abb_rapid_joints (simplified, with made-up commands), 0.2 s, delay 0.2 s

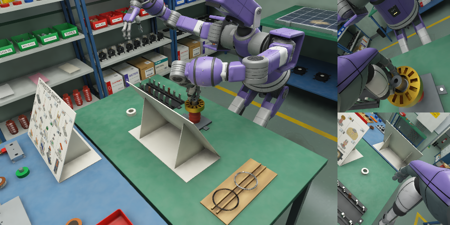R joints 140 83 -64 88 96 -97 -6, 445 -468 336, 0 0 -100, 97 25 0, 95, tips 15 -9 124, 24 99 125, 6 103 125, -10 40 66. L joints 130 17 -98 76 135 -93 -104, 462 -1 129, 1 -3 -100, 94 33 0, 6, tips 5 -39 120, 25 -64 125, 6 -56 123, -10 -43 56. Torso joints 338. Base. Camera 1175 741 794, -49 -65 -58, -76 64 -7
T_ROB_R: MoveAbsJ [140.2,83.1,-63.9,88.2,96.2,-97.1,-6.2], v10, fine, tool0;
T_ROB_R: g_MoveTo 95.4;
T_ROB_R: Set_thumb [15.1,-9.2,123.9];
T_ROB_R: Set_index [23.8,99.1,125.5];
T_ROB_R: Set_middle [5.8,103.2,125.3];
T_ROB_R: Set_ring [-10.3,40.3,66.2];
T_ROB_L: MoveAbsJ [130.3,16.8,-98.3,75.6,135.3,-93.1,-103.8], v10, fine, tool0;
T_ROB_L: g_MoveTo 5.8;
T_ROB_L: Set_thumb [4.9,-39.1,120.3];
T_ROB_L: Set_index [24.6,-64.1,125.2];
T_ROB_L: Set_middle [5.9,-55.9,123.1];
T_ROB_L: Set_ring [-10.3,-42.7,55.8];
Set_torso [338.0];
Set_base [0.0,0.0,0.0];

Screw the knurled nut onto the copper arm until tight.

T_ROB_R: g_MoveTo 64.1;
T_ROB_R: Set_thumb [15.2,9.1,124.5];
T_ROB_R: Set_index [23.8,86.6,125.6];
T_ROB_R: Set_middle [5.8,88.8,125.3];
T_ROB_R: Set_ring [-10.4,40.3,66.0];
T_ROB_L: MoveAbsJ [130.6,17.2,-98.5,76.1,134.8,-93.5,-103.6], v30, fine, tool0;
T_ROB_L: g_MoveTo 22.5;
T_ROB_L: Set_thumb [20.3,-27.3,123.3];
T_ROB_L: Set_index [24.2,-70.3,125.4];
T_ROB_L: Set_middle [4.6,-61.3,124.4];
T_ROB_L: Set_ring [-10.3,-42.8,55.7];
Set_base [0.1,0.2,0.0];
